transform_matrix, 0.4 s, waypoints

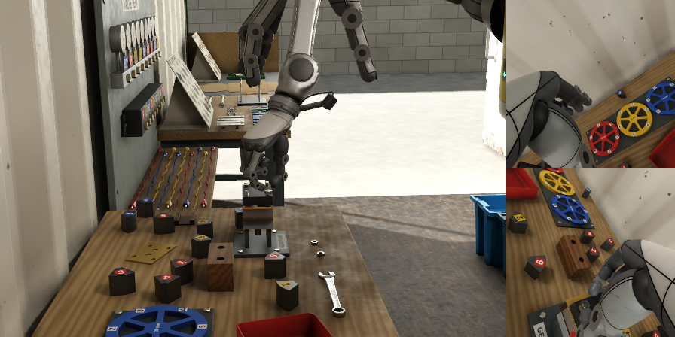R 529 -194 982, -1 1 -100, 74 67 0, 10, tips 17 32 122, 18 69 123, 7 47 80, -11 44 71. L 499 341 1266, 0 0 -100, -100 0 0, 104, tips 9 10 133, 25 -112 135, 6 -113 135, -11 -113 131. Base. Camera 570 1071 1349, -1 -97 -25, -100 2 -2
right matrix: -0.668 0.744 -0.006 0.529 0.744 0.668 0.008 -0.194 0.010 0.001 -1.000 0.982; gripper: 0.010; thumb: 0.017 0.032 0.122; index: 0.018 0.069 0.123; middle: 0.007 0.047 0.080; ring: -0.011 0.044 0.071
left matrix: 0.001 -1.000 -0.001 0.499 -1.000 -0.001 0.001 0.341 -0.001 0.001 -1.000 1.266; gripper: 0.104; thumb: 0.009 0.010 0.133; index: 0.025 -0.112 0.135; middle: 0.006 -0.113 0.135; ring: -0.011 -0.113 0.131
base: 0.000 0.000 0.000

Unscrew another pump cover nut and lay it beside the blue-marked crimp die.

right matrix: -0.193 0.981 -0.001 0.529 0.981 0.193 0.005 -0.194 0.005 0.000 -1.000 0.982; gripper: 0.009; index: 0.018 0.068 0.123; middle: 0.007 0.047 0.078
left matrix: 0.002 -1.000 -0.002 0.499 -1.000 -0.002 0.001 0.342 -0.001 0.002 -1.000 1.265
base: 0.000 0.000 0.001
